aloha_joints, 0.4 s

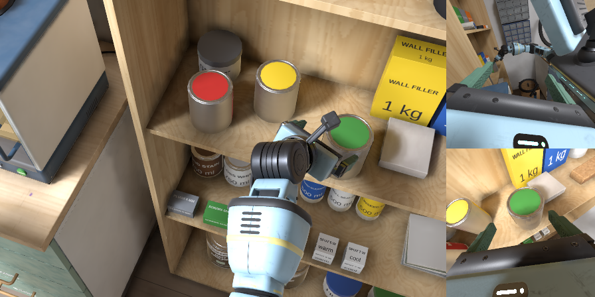R joints 118 80 -80 88 -118 57 37, 608 -620 132, 73 -29 -62, -37 -93 0, 110. L joints 95 34 -17 113 -53 70 -38, 384 107 373, -16 -99 -7, -91 17 -38, 110. Torso joints 396. Camera 14 -624 992, 51 18 -84, 34 -94 0
[1.657, 0.601, -0.288, 1.972, -0.926, 1.223, -0.658, 1.00, 2.063, 1.392, -1.390, 1.540, -2.067, 0.993, 0.637, 1.00, 0.396]

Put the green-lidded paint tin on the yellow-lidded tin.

[1.653, 0.601, -0.288, 1.973, -0.926, 1.223, -0.660, 1.00, 2.049, 1.322, -1.474, 1.358, -2.024, 0.854, 0.567, 1.00, 0.397]
